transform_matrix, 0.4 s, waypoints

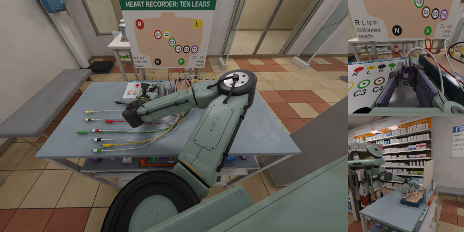R 755 -126 958, 81 -57 -15, -57 -82 2, 14. Base. Camera 228 -27 1343, 60 -23 -76, -36 -93 0
matrix: 0.133 -0.572 0.809 0.755 -0.071 -0.820 -0.568 -0.126 0.989 0.018 -0.150 0.958; gripper: 0.014
base: 0.000 0.000 0.000

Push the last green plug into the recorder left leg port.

matrix: 0.134 -0.572 0.809 0.751 -0.071 -0.820 -0.567 -0.122 0.988 0.018 -0.151 0.960; gripper: 0.026
